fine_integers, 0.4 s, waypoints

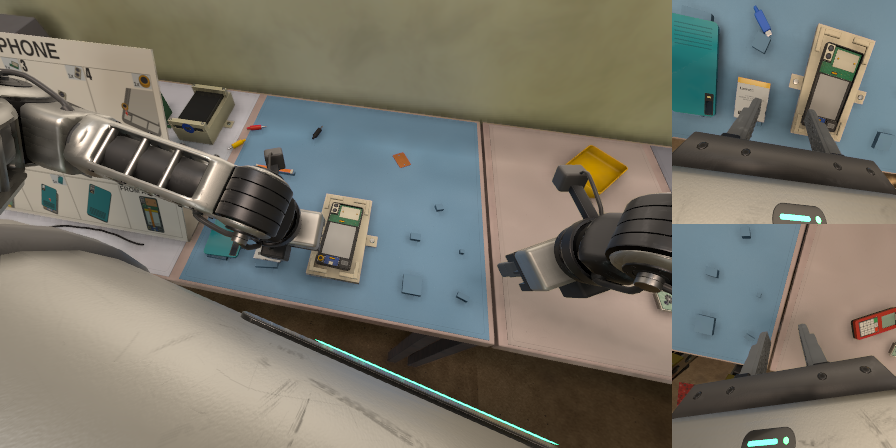R 361 -167 93, 30 5 -95, 62 -77 15, 40. L 289 176 55, 30 6 -95, 20 -98 0, 61. Base. Head 22 60. Camera 102 25 501, 46 19 -87, 38 -93 0
36088,-16714,9327,28649,10543,4700,4000,28853,17550,5544,-30582,-3013,-4772,6135,0,0,0,3845,10471

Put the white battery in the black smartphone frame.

36114,-16712,9304,28645,10540,4699,4000,28382,22426,4249,-30603,-3236,-4579,6135,-17,-3,-1,3821,10460
